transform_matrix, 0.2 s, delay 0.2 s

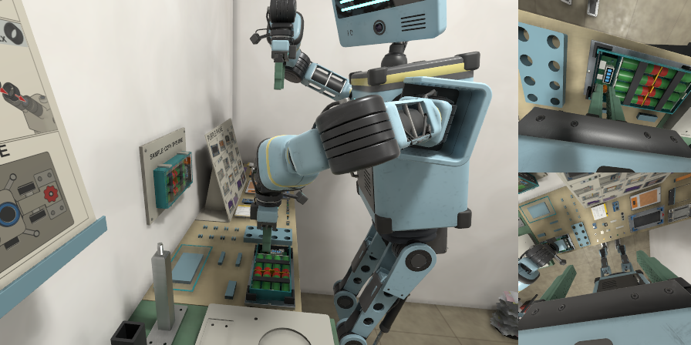R 365 21 446, 0 0 -100, 0 -100 0, 110. L 357 287 45, 0 3 -100, -5 100 3, 8. Base. Camera 299 942 458, 12 -94 -31, -99 -14 3
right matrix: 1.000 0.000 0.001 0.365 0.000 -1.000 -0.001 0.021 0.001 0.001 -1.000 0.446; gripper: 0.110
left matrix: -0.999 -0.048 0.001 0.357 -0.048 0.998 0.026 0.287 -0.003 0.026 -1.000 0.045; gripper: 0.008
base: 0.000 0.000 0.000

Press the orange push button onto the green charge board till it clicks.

right matrix: 1.000 0.000 0.001 0.364 0.000 -1.000 0.000 0.021 0.001 0.000 -1.000 0.446
left matrix: -0.999 -0.054 0.003 0.358 -0.054 0.998 0.025 0.287 -0.004 0.025 -1.000 0.041; gripper: 0.000
